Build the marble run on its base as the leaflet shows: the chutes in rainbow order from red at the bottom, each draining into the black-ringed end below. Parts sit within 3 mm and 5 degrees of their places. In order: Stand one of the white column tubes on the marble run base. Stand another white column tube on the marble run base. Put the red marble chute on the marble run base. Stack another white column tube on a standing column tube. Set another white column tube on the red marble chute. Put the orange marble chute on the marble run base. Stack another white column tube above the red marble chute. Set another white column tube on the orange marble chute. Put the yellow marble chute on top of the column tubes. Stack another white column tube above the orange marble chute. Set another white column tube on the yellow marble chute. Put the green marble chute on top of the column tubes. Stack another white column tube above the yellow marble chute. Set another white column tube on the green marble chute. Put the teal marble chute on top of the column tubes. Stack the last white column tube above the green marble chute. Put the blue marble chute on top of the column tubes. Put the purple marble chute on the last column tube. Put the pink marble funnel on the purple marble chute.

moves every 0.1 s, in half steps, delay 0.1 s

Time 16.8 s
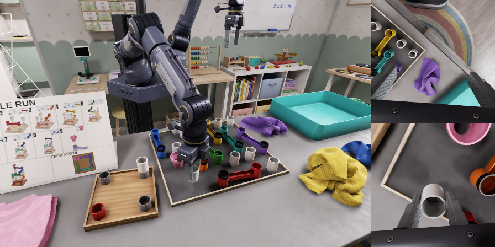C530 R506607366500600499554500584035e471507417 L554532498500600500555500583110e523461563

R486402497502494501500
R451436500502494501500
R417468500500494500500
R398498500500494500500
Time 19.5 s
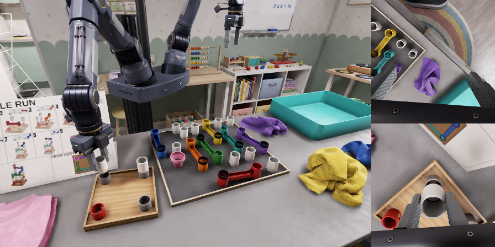C530 R431607368500600500539500592035e430492417 L554532498500600500555500583110e523461562

R503530499
R503522499
R503516499
R502516501
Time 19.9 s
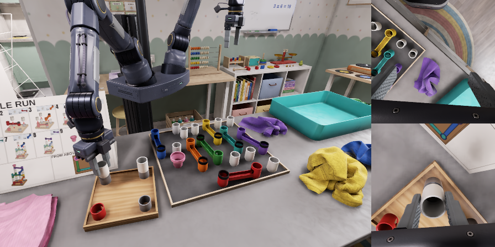C530 R431612368500600500539500592035e430494415 L554532498500600500555500583110e523461562

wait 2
R503504499
hold
R503504499502500501513
hold
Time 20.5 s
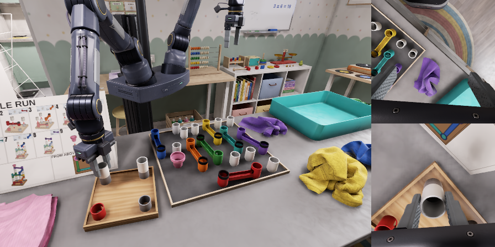C530 R431613368500600500539500592035e430495414 L554532498500600500555500583110e523461562

hold
hold
hold
hold
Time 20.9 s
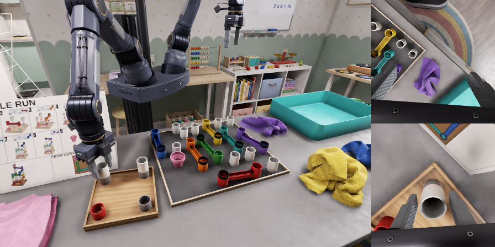C530 R431614368500600500539500592048e430496414 L554532498500600500555500583110e523461562

R503498499
R503476499
R504452499
R519432500500498500500
R538424501499496497490
